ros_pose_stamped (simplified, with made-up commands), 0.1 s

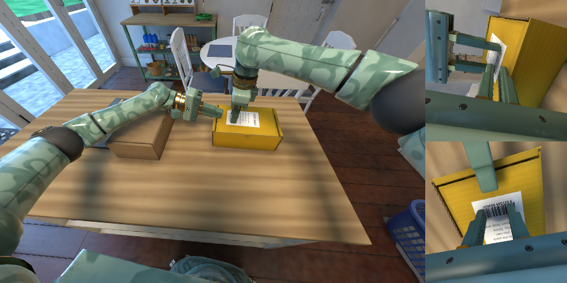R 602 12 92, 2 9 -100, 100 5 3, 34. L 601 65 95, 5 -97 -24, -1 24 -97, 9. Base. Camera 207 14 420, 62 12 -77, 19 -98 0
right_pose: {position: {x: 0.6020, y: 0.0117, z: 0.0922}, orientation: {x: -0.688, y: -0.724, z: -0.040, w: 0.021}}
right_gripper: {position: 0.0344}
left_pose: {position: {x: 0.6011, y: 0.0655, z: 0.0951}, orientation: {x: -0.019, y: 0.788, z: -0.615, w: 0.019}}
left_gripper: {position: 0.0093}
base: {forward: 0.0000, left: 0.0000, turn_left: 0.000}

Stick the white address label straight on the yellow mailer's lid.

right_pose: {position: {x: 0.6027, y: 0.0062, z: 0.1212}, orientation: {x: -0.688, y: -0.724, z: -0.046, w: 0.030}}
right_gripper: {position: 0.0603}
left_pose: {position: {x: 0.6004, y: 0.0627, z: 0.1015}, orientation: {x: -0.019, y: 0.791, z: -0.611, w: 0.015}}
left_gripper: {position: 0.0111}
